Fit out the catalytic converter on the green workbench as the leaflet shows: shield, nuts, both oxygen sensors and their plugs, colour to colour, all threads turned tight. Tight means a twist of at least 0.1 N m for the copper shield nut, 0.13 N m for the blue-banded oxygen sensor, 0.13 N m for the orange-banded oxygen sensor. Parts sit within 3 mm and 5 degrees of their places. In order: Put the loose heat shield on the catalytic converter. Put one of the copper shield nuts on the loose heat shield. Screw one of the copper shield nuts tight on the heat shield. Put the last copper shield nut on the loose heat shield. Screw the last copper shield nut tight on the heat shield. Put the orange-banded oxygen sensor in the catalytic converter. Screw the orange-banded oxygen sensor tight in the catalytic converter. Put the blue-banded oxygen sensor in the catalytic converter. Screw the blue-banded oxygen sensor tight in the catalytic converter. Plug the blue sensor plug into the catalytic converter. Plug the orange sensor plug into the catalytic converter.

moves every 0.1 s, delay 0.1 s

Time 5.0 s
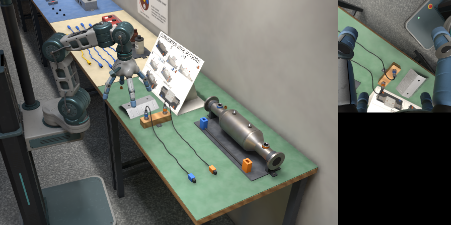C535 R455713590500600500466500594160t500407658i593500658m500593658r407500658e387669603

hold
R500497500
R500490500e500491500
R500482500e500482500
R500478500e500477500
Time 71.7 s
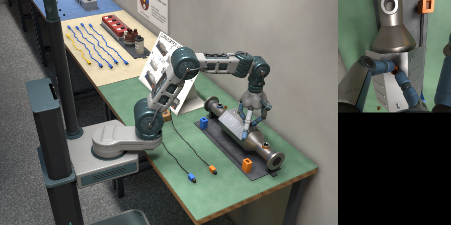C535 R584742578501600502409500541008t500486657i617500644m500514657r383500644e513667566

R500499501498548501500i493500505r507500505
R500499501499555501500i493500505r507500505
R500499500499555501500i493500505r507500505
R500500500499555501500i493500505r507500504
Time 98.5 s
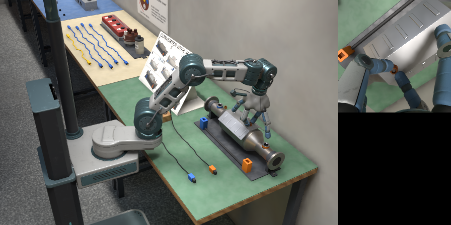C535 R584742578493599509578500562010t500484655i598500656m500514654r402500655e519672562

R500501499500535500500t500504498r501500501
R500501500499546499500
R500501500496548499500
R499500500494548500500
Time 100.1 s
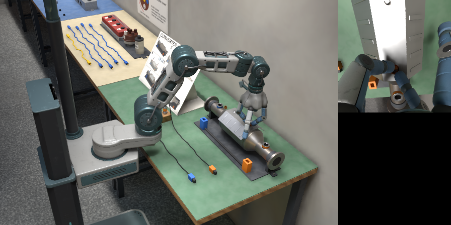C535 R584743578500600500592500462007t500487654i601500654m500513654r399500654e513668572

R500501501500520500500t500508496i497500501m500485492r504500502
R500501500500531500500t500511494m500482488
R500501500500539500500t500514492i497500501m500477485
R500501501500543500500t500517489i498500501m500473480
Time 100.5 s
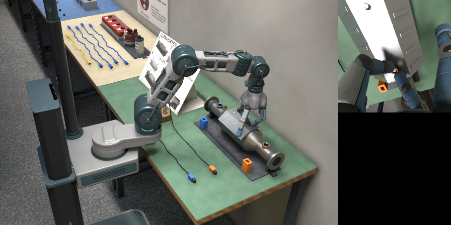C535 R584743578500600500570500428006t500487654i598500655m500512654r403500656e512668573

R500501500500544500500t500520487m500469477
R500502500500544500500t500522485m500466473
R500504500500543501500t500516489m500473478r499500500
R500504501500543501500i501500500m500472477
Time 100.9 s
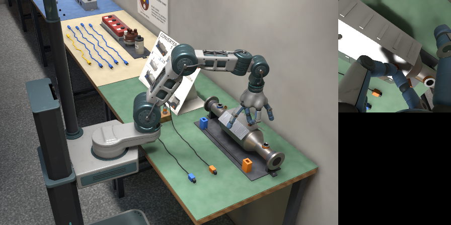C535 R584742578500600500514500401000t500492651i597500656m500507651r403500656e512668575

R500504501500537500500t500517488m500471476
R499504501500521500500
Rt500516489i501500499m500472477r499500499
Rt500507496i510500494m500484489r490500494
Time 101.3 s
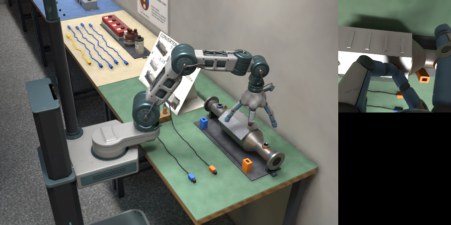C535 R584742578500600500480500402000t500492651i599500656m500507651r402500656e512669576

Rt500493503i518500488m500504502r482500488
Rt500486506i519500488m500515506r481500488
R500504501t500484507i517500488m500518507r483500488
Rt500485506i511500491m500520508r489500491
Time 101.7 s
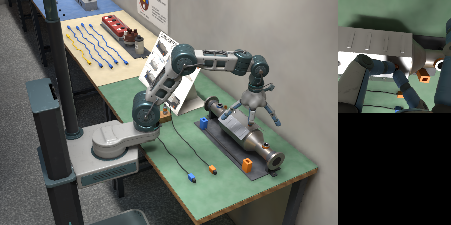C535 R584742579500600500480500402011t500481656i618500643m500510651r382500644e512669577

Rt500496502m500521509
Rm500509504r497500497
Rt500502499m500498499r499500499
Rt500507497i498500502m500489496r503500503
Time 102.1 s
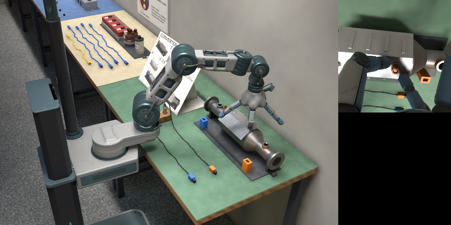C535 R584742579500600500480500402028t500477657i624500639m500524658r376500638e512669577

Rt500510496i494500505m500484493r506500505
Rt500508496i493500506r507500506
Rt500504498i493500506r507500505
R500499500500499500500t500493504i505500496m500507504r495500496
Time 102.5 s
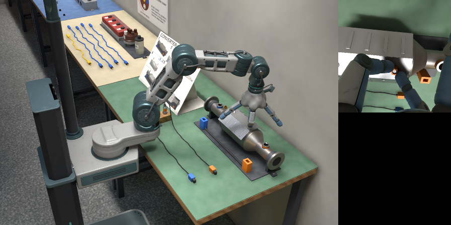C535 R584743578500600500480500402010t500485654i617500644m500514654r383500644e512669576

R500499501500485500500t500492505m500509505
R500498500500467500500t500492504m500510505
R500500500500456500500t500494503m500506503
R500501500500452500500m500504501
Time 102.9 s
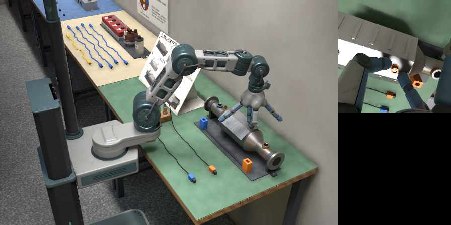C535 R584742578500600500519500402025t500478658i623500639m500522658r376500638e512668575

R500502500500452500500
R500502500500454500500t500504500m500496500
R499502500500468500500t500507499m500493499
Rt500507499m500493499
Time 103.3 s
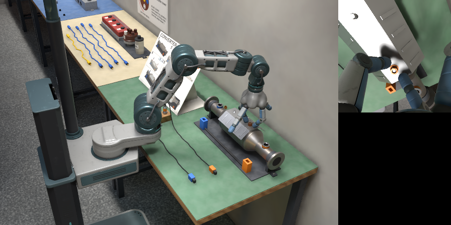C535 R584742579501600500572500431021t500481658i624500638m500520658r376500638e512668573

R500502499500497500500t500507499m500493499
Rt500506500m500494500
Rt500505500m500495500
Rt500502499m500497498
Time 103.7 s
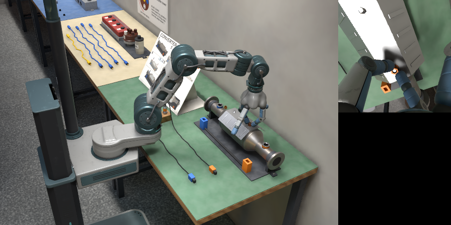C535 R584742579501600500574500433010t500487658i624500638m500515659r376500638e512668573

Rt500504496i498500501m500492495r502500502
Rt500507495i495500505m500488493r506500505
Ri493500506m500488493r507500506
Rt500508496i493500505m500489494r507500506
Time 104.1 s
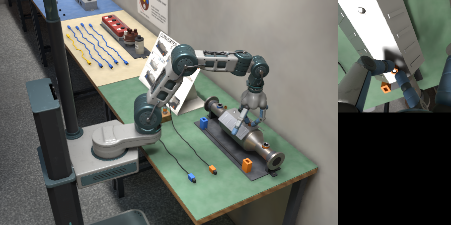C535 R584743578501600500574500433008t500487657i620500642m500514657r380500642e512668573

R500501500500503501500i493500505r507500505
R500501500500505501500i493500505r507500505
R500501500500504500500i493500505r507500505
Ri493500505r507500505
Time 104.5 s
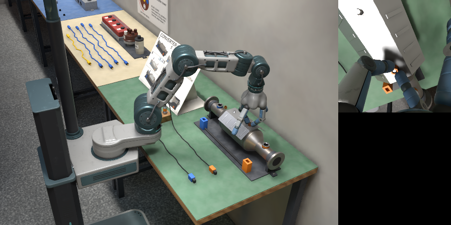C535 R584743578500600500571500430008t500487657i612500648m500514657r388500648e512668573

R500501500500501500500i493500505r507500505
Ri493500504r506500504
Ri494500504r503500502
Rt500513493i498500501m500481489r498500498
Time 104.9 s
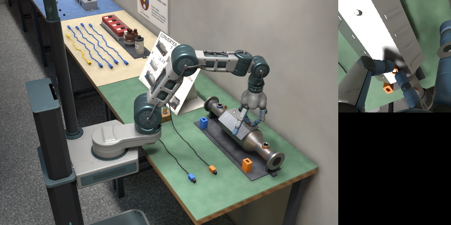C535 R584743578500600500570500429008t500487657i604500653m500514657r395500653e512668573

Rt500523486m500467477r496500497
Rt500530478i501500499m500458464r498500498
Ri499500500r503500502
R500501500500503500500i497500501r506500503
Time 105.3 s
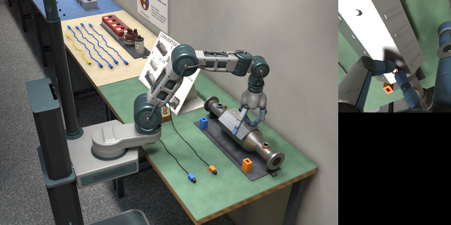C535 R584743579500600500570500429006t500488656i603500653m500513656r393500651e512668573

R500501500500510500500i496500502r507500504
R500501499500520500500t500528480i495500502r504500502
R500501499500531500500r504500502
R500501500500539500500
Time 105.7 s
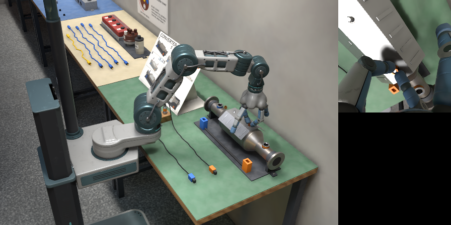C535 R584743579500600500549500413006t500488656i598500655m500513656r399500654e512668574

R500501500500542501500
R500501500500542501500r503500501
R500501500500542500500
R499501500500536500500
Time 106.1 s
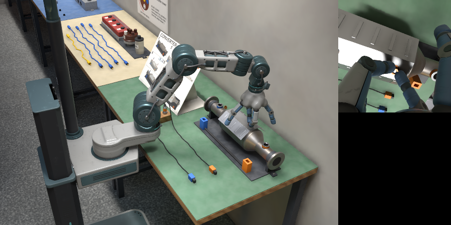C535 R584743578500600500491500400006t500488656i597500656m500513656r402500656e512669576

R499501500500521500500
Rt500518489m500472481
Rt500503498m500495497
Rt500498500m500502500
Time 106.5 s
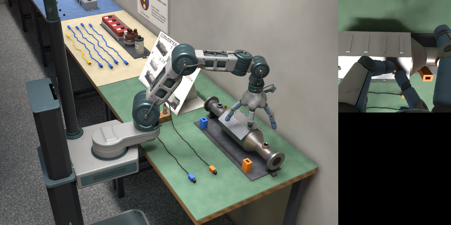C535 R584743578500600500472500404009t500486656i597500656m500514656r403500656e512669577

Rt500497500m500504500
Rt500494500i505500498m500507500r495500498
Rt500492501i513500493m500508501r486500492
Rt500491501i515500491m500509501r485500492
Rt500492502i515500491m500508502r485500491
